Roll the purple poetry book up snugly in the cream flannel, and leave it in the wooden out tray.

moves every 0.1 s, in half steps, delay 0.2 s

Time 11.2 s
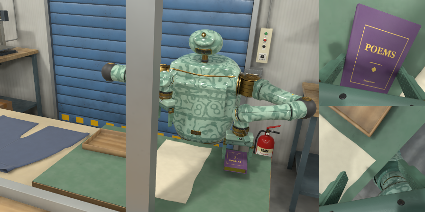C521 R513658606500600500452500588089e444602628 L587673549499600500401499510096e659616561

R495500503500534500500 L406498522500440500500
R495500503500536500490 L408498523500440500500
R495498503500538500500 L408498523499440502500
R495498503500538500490e498500506 L406500522500440503500
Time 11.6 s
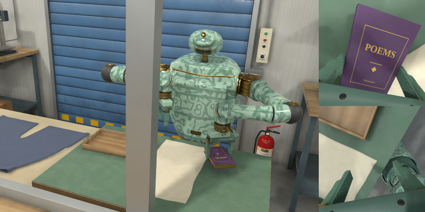C521 R512658606500600500476500597069e443603629 L567673553500600500406500466096e640620553

R495500503500538500500 L406498522500438500500
R495500503500536500491 L408498523500438500500
R495498503500536500500 L409500521499440502500
R496498502499534502493 L415504521499444502500
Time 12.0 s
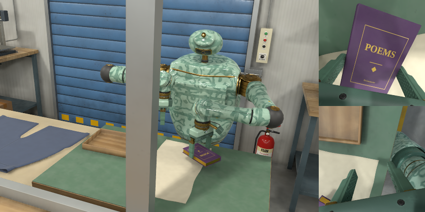C521 R510658607500600500504500600050e441604631 L546673558500600500432500427096e619624551

R496500502499530502500 L432514517499456502500
R496500502500524500496 L451526510499468502500
R499500502500520500500 L475536504499482502500
R499500502500516500500 L493538502
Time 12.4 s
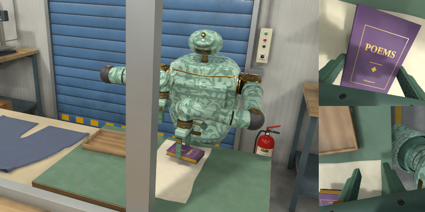C521 R509658607500600500527500596039e441606632 L531677562500600500461500408096e603629554

R502498501500510500500 L502528501500498500500
R502498501500506500500 L502514501
R499500502500504500500 L500504500
R499500502
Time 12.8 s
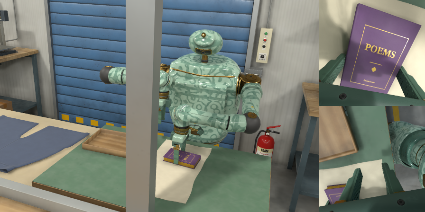C521 R509658607500600500536500593039e441606632 L530683562500600500464500407096e602633555

hold
L502500501
L502500501500502500514
hold
hold
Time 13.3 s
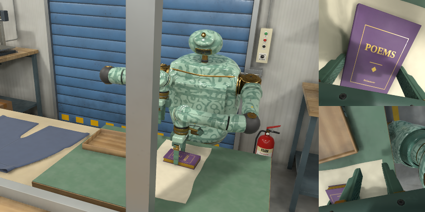C521 R509658607500600500536500593039e440606632 L530683562500600499464499407097e602633555

L500500500
L500498500
R501500498 L500488503
R502502494 L503476503500500500495
R505504488 L510460504
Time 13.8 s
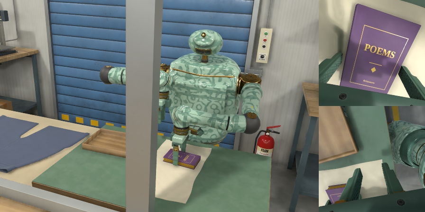C521 R509658607500600500536500593039e441606632 L530683562500600499463500407110e602633555

R508504485 L523448510500500500479
R509506481 L548450521
R508508475 L571456531500500500479
R510508474 L587462537
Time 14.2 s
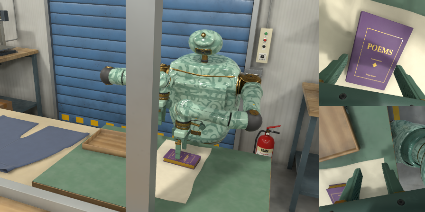C521 R510659604500600500536500593039e442607629 L534674564500600499463499407086e607627553

R510506474 L595466541501500498480
R509506478 L595468541
R507506483 L589470538501498498493
R505504488 L567476530
